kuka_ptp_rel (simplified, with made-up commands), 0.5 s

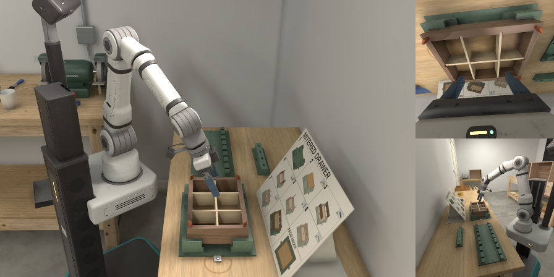R joints 88 8 112 23 47 -64, 145 -483 997, 30 -23 -93, 61 80 0, 95. Torso joints 400. Camera -509 -1266 1717, 55 68 -48, 78 -62 1

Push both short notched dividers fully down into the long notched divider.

PTP_REL {A1 2.45, A2 -3.74, A3 -1.36, A4 1.66, A5 4.49, A6 -1.66}
GRIP(100.1)
